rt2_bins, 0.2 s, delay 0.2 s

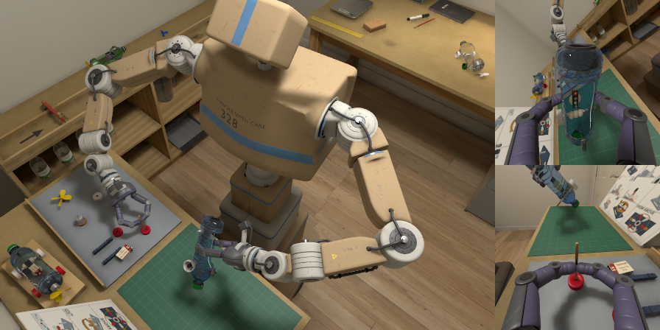R 429 -174 60, 23 90 -38, 97 -26 -1, 0, tips 0 -9 130, 0 6 130. L 407 76 162, 5 -88 -46, -75 27 -61, 45, tips 0 33 145, 0 -29 146. Base. Camera 710 410 1087, -50 -34 -79, -56 83 0

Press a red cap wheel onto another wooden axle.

0 128 128 126 128 128 128 255 128 128 128 128 128 128 128 128 128 128 128 128 194 128 128 128 128 128 128 128 128 128
